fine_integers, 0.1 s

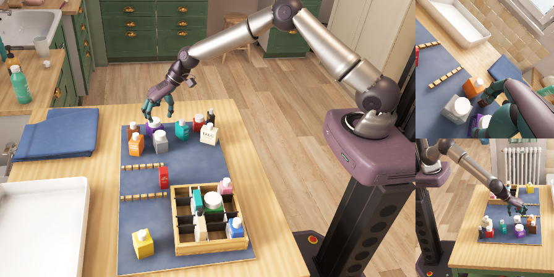R 659 -299 134, -1 1 -100, 97 22 0, 55, tips 15 12 124, 24 82 125, 6 82 125, -10 40 66, -21 39 60. Base. Camera 707 745 872, -17 -76 -63, -98 17 6
65943,-29890,13417,-19506,-24503,-41,5493,1482,1193,12450,2366,8189,12530,619,8184,12529,-1009,4001,6589,-2136,3914,6008,0,0,0

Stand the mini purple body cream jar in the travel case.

67668,-34354,12302,-21242,-23165,-31,5536,1495,1139,12449,2386,8241,12531,700,8210,12529,-1032,4047,6569,-2107,3916,6026,-8,-24,0
